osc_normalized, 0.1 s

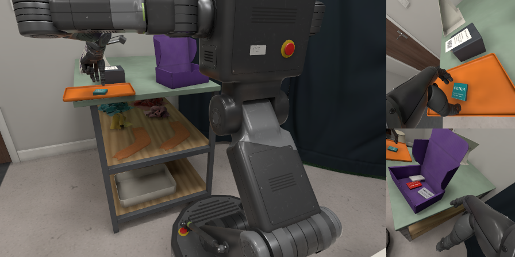R 555 -210 974, -14 15 -98, 76 65 0, 96, tips 15 -12 123, 24 104 125, 6 107 125, -10 40 66, -21 39 59. L 446 444 885, -1 0 -100, -94 -34 1, 62, tips 15 -9 124, 23 -85 125, 6 -86 125, -10 -40 64, -22 -39 58. Base. Camera -611 444 1148, 83 -35 -44, -38 -93 2

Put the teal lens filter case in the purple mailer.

[0.000, 0.000, 0.000, 0.000, 0.000, 0.000, -1.00, 0.000, 0.000, 0.000, 0.000, 0.000, 0.000, 0.000, 0.000, 0.000, 0.000, 0.000, 0.000, 0.000, 0.000, 0.000, 0.013, 0.002, -0.006, 0.004, 0.006, -0.208, -0.30, 0.000, 0.000, 0.000, 0.000, 0.000, 0.000, 0.000, 0.000, 0.000, 0.000, 0.000, 0.006, 0.000, 0.000, 0.000, 0.000, 0.000, 0.000]
